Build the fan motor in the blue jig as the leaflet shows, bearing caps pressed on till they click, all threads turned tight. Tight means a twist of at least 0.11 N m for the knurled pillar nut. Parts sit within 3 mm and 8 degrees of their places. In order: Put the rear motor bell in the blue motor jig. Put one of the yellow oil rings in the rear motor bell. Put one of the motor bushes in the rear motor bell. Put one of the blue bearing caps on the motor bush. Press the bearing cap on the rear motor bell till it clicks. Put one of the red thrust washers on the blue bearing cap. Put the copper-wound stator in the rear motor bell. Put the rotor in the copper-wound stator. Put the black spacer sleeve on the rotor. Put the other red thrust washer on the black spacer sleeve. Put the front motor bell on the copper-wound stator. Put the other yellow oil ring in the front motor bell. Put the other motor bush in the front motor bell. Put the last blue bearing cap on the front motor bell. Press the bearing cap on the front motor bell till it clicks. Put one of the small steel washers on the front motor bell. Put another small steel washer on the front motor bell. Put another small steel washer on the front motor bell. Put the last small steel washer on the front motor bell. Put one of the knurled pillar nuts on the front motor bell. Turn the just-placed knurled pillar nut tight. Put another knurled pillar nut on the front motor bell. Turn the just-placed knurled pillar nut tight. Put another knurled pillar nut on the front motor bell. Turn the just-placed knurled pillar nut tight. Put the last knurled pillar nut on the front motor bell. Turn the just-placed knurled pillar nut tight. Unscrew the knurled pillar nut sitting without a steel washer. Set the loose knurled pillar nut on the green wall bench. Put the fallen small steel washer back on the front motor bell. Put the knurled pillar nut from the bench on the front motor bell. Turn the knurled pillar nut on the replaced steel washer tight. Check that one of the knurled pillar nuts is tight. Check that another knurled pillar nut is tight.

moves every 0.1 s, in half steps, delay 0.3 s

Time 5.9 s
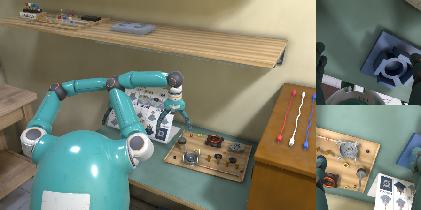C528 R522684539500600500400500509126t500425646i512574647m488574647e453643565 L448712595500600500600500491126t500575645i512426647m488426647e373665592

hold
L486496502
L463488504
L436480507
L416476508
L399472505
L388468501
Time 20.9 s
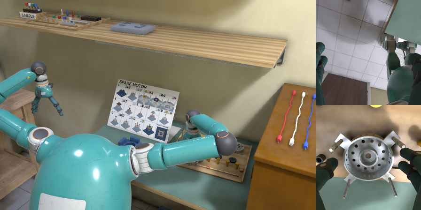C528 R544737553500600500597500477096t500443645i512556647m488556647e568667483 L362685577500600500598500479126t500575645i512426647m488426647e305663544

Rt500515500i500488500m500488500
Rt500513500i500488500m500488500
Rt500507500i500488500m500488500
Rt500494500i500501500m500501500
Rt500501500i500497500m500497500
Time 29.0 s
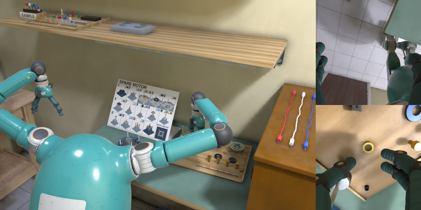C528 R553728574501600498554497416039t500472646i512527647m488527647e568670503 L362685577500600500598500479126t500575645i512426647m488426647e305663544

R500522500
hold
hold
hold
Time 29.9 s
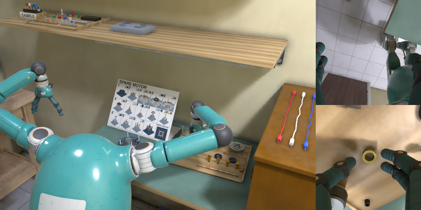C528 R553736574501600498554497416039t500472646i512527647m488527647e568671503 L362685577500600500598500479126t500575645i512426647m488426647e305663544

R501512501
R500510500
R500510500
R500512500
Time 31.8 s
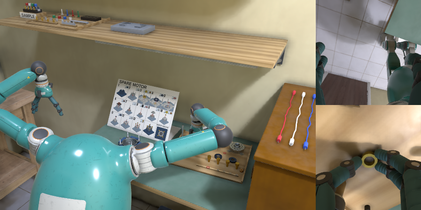C528 R553740573501600498554497416020t500481646i512518647m488518647e568672503 L362685577500600500598500479126t500575645i512426647m488426647e305663544

hold
hold
R500476500
R500448500
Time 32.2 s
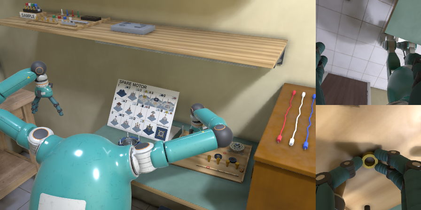C528 R553740573501600498554497416018t500483645i512517646m488517646e568672503 L362685577500600500598500479126t500575645i512426647m488426647e305663544

R500418500
R497400500
R489390499
R476390500500496500500
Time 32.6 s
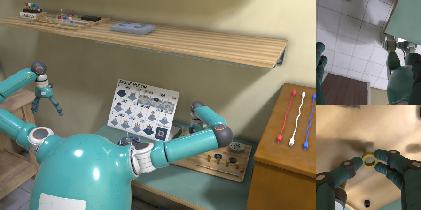C528 R553732573501600498554497416018t500483645i512517646m488517646e568670502 L362685577500600500598500479126t500575645i512426647m488426647e305663544

R451400498500492500500
R426416498497488500500
R407442497497484500500e483478541
R392464499500482500500e482478543
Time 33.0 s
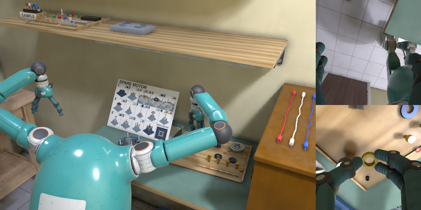C528 R547706573502600499556498417018t500483645i512517646m488517646e567666505 L362685577500600500598500479126t500575645i512426647m488426647e305663544

R387482499500480500500e480484550
R384496499500480500500e477488555
R384510499499480501500e472490559
R384518499499482501500e468492563
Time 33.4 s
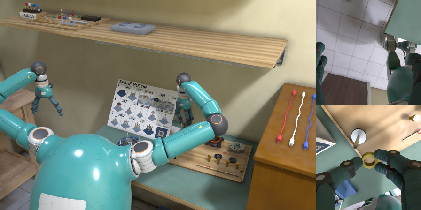C528 R525697573503600498567497425018t500483645i512517646m488517646e563662515 L362685577500600500598500479126t500575645i512426647m488426647e305662544

R384526499501482501500e465496566
R387532499501480501500e459498568
R390538499499480501500e453500571
R392544499499482501500e445504573
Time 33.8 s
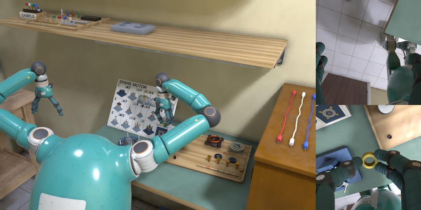C528 R500701572503600498576497436018t500483645i512517646m488517646e555660529 L362685577500600500598500479126t500575645i512426647m488426647e305663544

R400550498501484501500e442508567
R409556497501484501500
R428556500501488501500
R446556500500490500500
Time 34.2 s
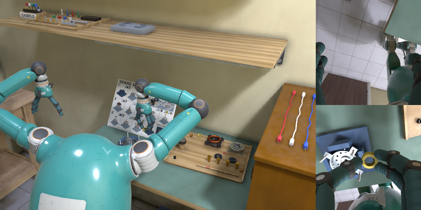C528 R477710572503600498585496447018t500483645i512517646m488517646e544661545 L362685577500600500598500479126t500575645i512426647m488426647e305663544

R469550498
R486542499
R496524501
hold
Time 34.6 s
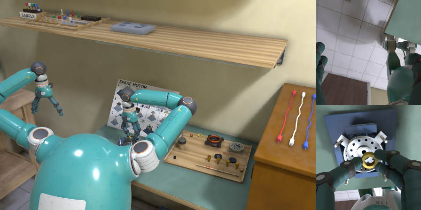C528 R465721571503600498588496453018t500483645i512517646m488517646e535666554 L362685577500600500598500479126t500575645i512426647m488426647e305663544

hold
R503506500
R503510500t500505498i500496499m500496499
R500508500t500502500i500499500m500499500
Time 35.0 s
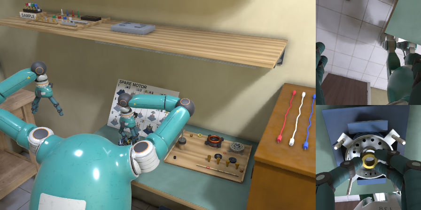C528 R464725571503600499588497453018t500483645i512517646m488517646e535667555 L362685577500600500598500479126t500575645i512426647m488426647e305663544

Rt500499500i500501500m500501500
Rt500498500i500502500m500502500
Rt500497500i500503500m500503500
hold
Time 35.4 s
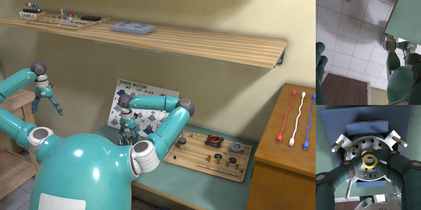C528 R464726571503600499588497453020t500482645i512518646m488518646e535668555 L362685577500600500598500479126t500575645i512426647m488426647e305663544

Rt500498500i500502500m500502500
Rt500498500i500502500
Rt500498500m500501500
Rm500501500
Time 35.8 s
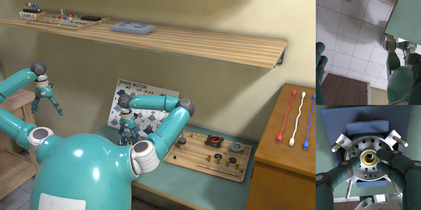C528 R464726571503600499588497453028t500477645i512522646m488522646e535668555 L362685577500600500598500479126t500575645i512426647m488426647e305663544

Ri500501500m500501500
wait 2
R504474502i500499500
R512448505500502500500m500499500
R530428513500504500500
R550422523500506500500e525462465
R570418531500508500500
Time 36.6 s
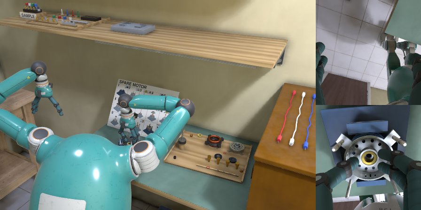C528 R465723572503600499588497453028t500477645i512522646m488522646e535666554 L362685577500600500598500479126t500575645i512426647m488426647e305663544

R584422538499512499500
R592430541499512499500
R598436544499512499500e527474458
R599442546500514500500e521468457
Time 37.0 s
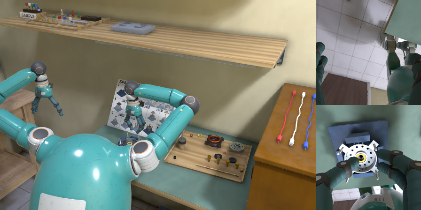C528 R479704578503600498585497447028t500477645i512521646m488521646e542659545 L362685577500600500598500479126t500575645i512426647m488426647e305663544

R599448546500514500500e512470465
R603456547500514497500e506474473
R605462549500514497500e497470481
R608470549500514497500e494476490
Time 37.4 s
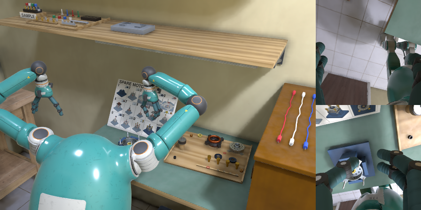C528 R501691588502600497579496439028t500477645i512521646m488521646e547654537 L362685577500600500598500479126t500575645i512426647m488426647e305663544

R612480551501514499500e493492504
R610496552501514499500
R606514550499514499500
R598544547499514499500
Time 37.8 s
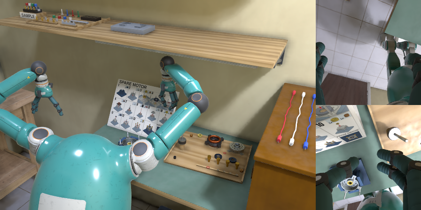C528 R525684599503600497572496431028t500477645i512521646m488521646e546649535 L362685577500600500598500479126t500575645i512426647m488426647e305663544

R581570540500510497500
R554584527500506497500
R526582514
R508572506501502499500
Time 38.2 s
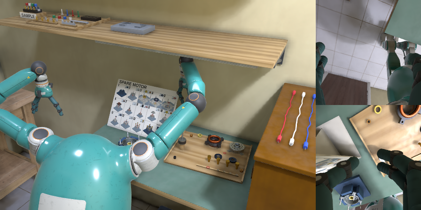C528 R546692609502600496565495424028t500477645i512521646m488521646e545655540 L362685577500600500598500479126t500575645i512426647m488426647e305663544

R501558501
R500550500
R499550501
R499550501e509512495
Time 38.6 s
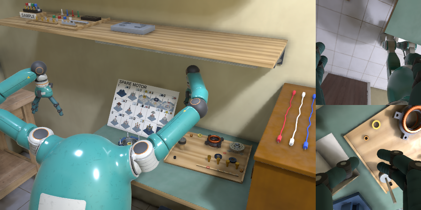C528 R549708611503600496564495423028t500477645i512521646m488521646e548662540 L362685577500600500598500479126t500575645i512426647m488426647e305663544

R500550500
R501550499
R500552500
R501550501
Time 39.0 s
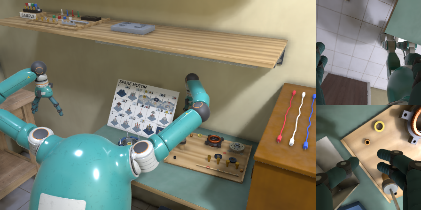C528 R549719611503600496564495423028t500477645i512521646m488521646e550665539 L362685577500600500598500479126t500575645i512426647m488426647e305662544

R500550500
R500546500
R500540500
R500524500
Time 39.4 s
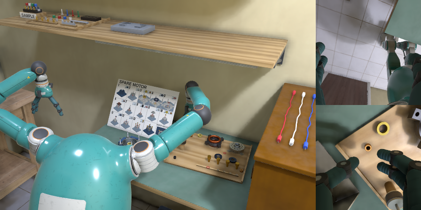C528 R549730611503600496564495423028t500477645i512521646m488521646e552669539 L362685577500600500598500479126t500575645i512426647m488426647e305662544

hold
hold
hold
R501502501
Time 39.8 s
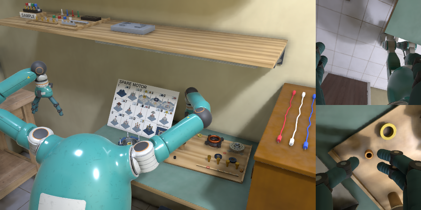C528 R549735611503600496564495423028t500477645i512521646m488521646e553672539 L362685577500600500598500479126t500575645i512426647m488426647e305662544

R501506501
R501510501
R503510500
R501510499
R500512500
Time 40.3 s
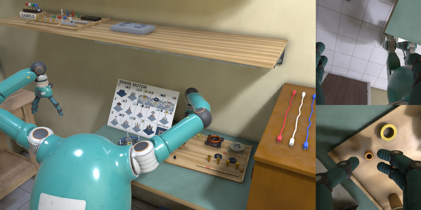C528 R549736611503600496564495423028t500477645i512521646m488521646e553672539 L362685577500600500598500479126t500575645i512426647m488426647e305662544

R500512500
R500512500
R500510500
R500510500
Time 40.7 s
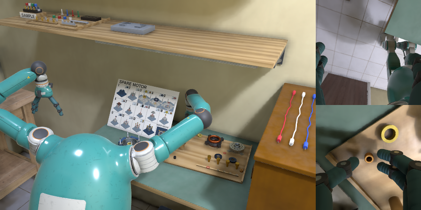C528 R550739611503600496564495423028t500477645i512521646m488521646e553673540 L362685577500600500598500479126t500575645i512426647m488426647e305662544

R500500500
Rt500500501
hold
hold
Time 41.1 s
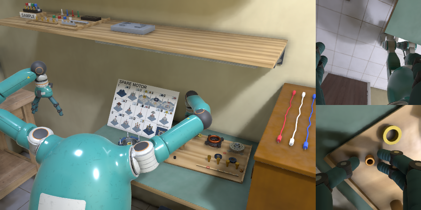C528 R550740611503600496564495423027t500477645i512521646m488521646e553674540 L362685577500600500598500479126t500575645i512426647m488426647e305662544

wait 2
Rt500504500i500497500m500497500
Rt500506500i500496500m500496500
Ri500495500m500495500
Rt500506500i500495500m500495500
Rt500506500i500495500m500495500
Rt500505500i500495500m500495500
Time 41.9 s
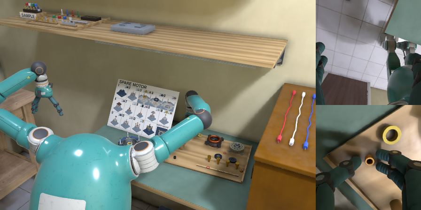C528 R550740611503600496564495423019t500482646i512518646m488518646e553674540 L362685577500600500598500479126t500575645i512426647m488426647e305662544

Rt500506500i500495500m500495500
Rt500506500i500495500m500495500
Rt500500499i500498500m500500499
Rt500504498i500498499m500497499
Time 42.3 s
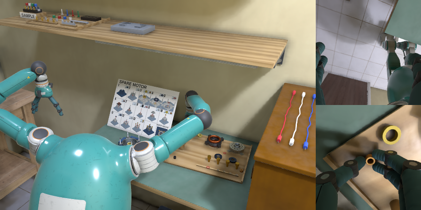C528 R550740611503600496564495423007t500488646i512512647m488512647e553674540 L362685577500600500598500479126t500575645i512426647m488426647e305662544

Rt500507497i500495498m500495498
Rt500508497
Ri500495498m500494498
hold
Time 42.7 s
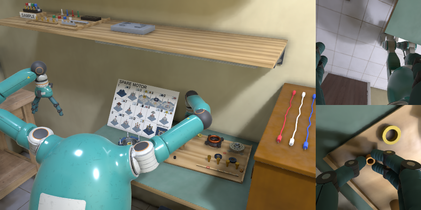C528 R550740611503600496564495423006t500489646i512511647m488512647e553674540 L362685577500600500598500479126t500575645i512426647m488426647e305662544

hold
R500472500
R500442500
R500410500
R499390499
R499380499
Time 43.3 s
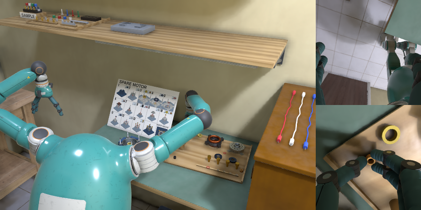C528 R550734611503600496564495423005t500490646i512511647m488512647e553671539 L362685577500600500598500479126t500575645i512426647m488426647e305662544

R496378498
R488380495500498500500
R475384487500496500500
R446404475499494499500e481452493
